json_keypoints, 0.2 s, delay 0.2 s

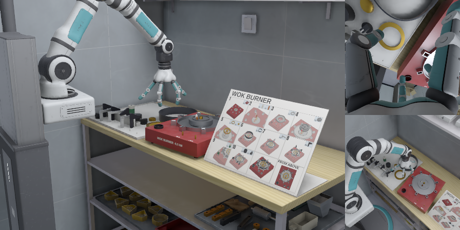R 571 30 152, 1 -1 -100, -26 -97 1, 124, tips 0 -73 147, 110 -36 132, 41 56 147, -41 56 147, -111 -36 131. Base. Camera -443 -1584 626, 53 80 -28, 84 -55 -1
{"arm": {"points": [570.8, 30.4, 271.8, 589.9, 99.3, 151.4, 552.8, -40.3, 152.3], "thumb": [0.0, -72.5, 146.9], "index": [110.3, -35.6, 131.7], "middle": [40.5, 56.2, 146.9], "ring": [-40.5, 55.7, 147.0], "little": [-110.6, -36.1, 131.2]}, "base": [0.0, 0.0, 0.000]}

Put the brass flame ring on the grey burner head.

{"arm": {"points": [556.1, 75.9, 234.3, 550.4, 144.9, 114.0, 562.9, 6.1, 114.5], "thumb": [0.0, -67.3, 146.8], "index": [112.7, -36.6, 129.3], "middle": [39.1, 54.3, 146.9], "ring": [-39.2, 54.4, 147.0], "little": [-112.9, -36.5, 129.9]}, "base": [-0.1, 0.0, 0.000]}
